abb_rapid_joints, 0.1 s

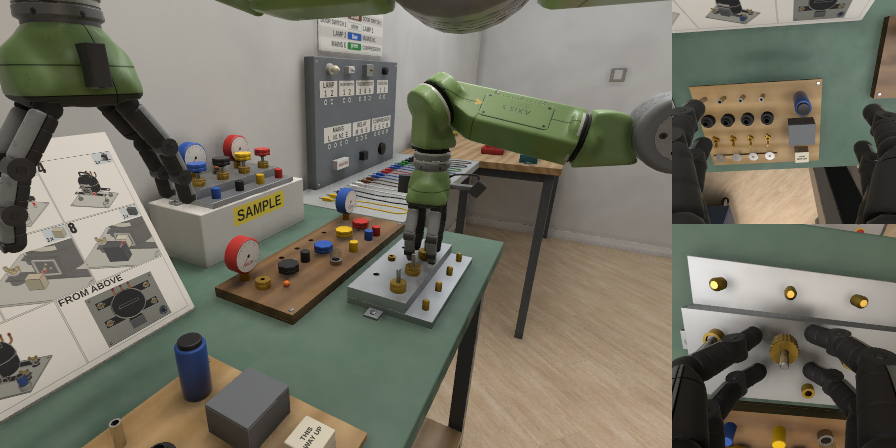R joints -10 -20 34 87 135 127 42, 404 -140 32, 0 0 -100, -23 97 0, 34, tips 18 -25 146, 18 25 147, -18 25 147, -18 -24 146. L joints 16 -2 79 33 125 141 -161, 529 323 213, 0 0 -100, 0 -100 0, 126, tips 18 74 147, 18 -74 147, -18 -74 147, -18 74 147. Torso joints 842. Base. Camera 156 473 323, 55 -76 -35, -81 -59 0
T_ROB_R: MoveAbsJ [-10.0,-19.6,34.2,87.1,135.0,126.9,41.8], vmax, fine, tool0;
T_ROB_R: g_MoveTo 34.2;
T_ROB_R: Set_thumb [18.1,-25.0,146.4];
T_ROB_R: Set_index [18.4,25.2,147.0];
T_ROB_R: Set_middle [-18.4,24.6,146.5];
T_ROB_R: Set_ring [-18.4,-24.3,146.3];
T_ROB_L: MoveAbsJ [15.6,-2.4,78.9,33.1,125.0,141.3,-160.6], vmax, fine, tool0;
T_ROB_L: g_MoveTo 126.1;
T_ROB_L: Set_thumb [18.4,74.0,146.6];
T_ROB_L: Set_index [18.4,-74.1,146.5];
T_ROB_L: Set_middle [-18.4,-74.1,146.5];
T_ROB_L: Set_ring [-18.4,74.1,146.5];
Set_torso [841.5];
Set_base [0.0,0.0,0.0];

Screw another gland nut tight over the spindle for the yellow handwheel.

T_ROB_R: MoveAbsJ [-10.2,-21.4,37.4,84.8,135.7,125.7,13.3], vmax, fine, tool0;
T_ROB_R: g_MoveTo 34.7;
T_ROB_R: Set_thumb [18.1,-24.9,146.4];
T_ROB_R: Set_index [18.4,25.3,146.9];
T_ROB_R: Set_middle [-18.4,24.9,146.6];
T_ROB_R: Set_ring [-18.4,-24.3,145.9];
